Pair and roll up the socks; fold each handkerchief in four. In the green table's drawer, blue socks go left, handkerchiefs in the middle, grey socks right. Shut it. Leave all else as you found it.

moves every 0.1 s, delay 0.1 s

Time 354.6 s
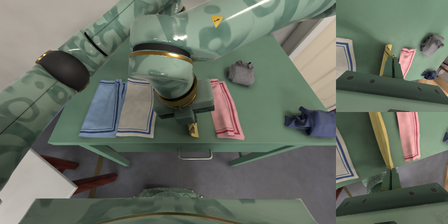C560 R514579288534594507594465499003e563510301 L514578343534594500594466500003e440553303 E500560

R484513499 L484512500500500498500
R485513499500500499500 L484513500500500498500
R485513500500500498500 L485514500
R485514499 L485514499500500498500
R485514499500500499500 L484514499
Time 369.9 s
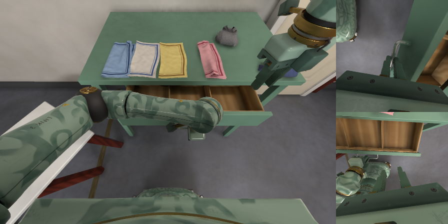C560 R563566308500600500597500526032e623516269 L522624299500598520500480598010e450572295 E500560

L499500467489501500500
L499500468491501500500
L499500474
L500500482497501501500
L500500490
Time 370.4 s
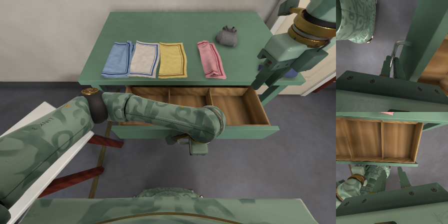C560 R563566308500600500597500526032e623516269 L522624285500600508500492600010e451572295 E500560

hold
hold
hold
L500500496
L500500492
L500500488
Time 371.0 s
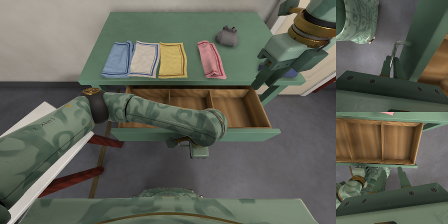C560 R563566308500600500597500526032e623516269 L522624282500600507500493600010e452572295 E500560

L500500485
L500500484
L500500484
L500500487
L500499490
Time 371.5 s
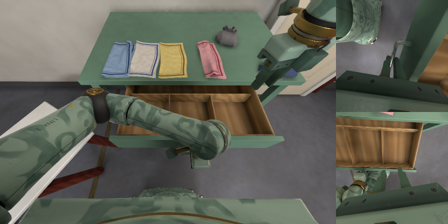C560 R563566308500600500597500526032e623516269 L522624275500600508500492600010e454572294 E500560

L500499494
hold
hold
L500499498499501500514
hold
hold
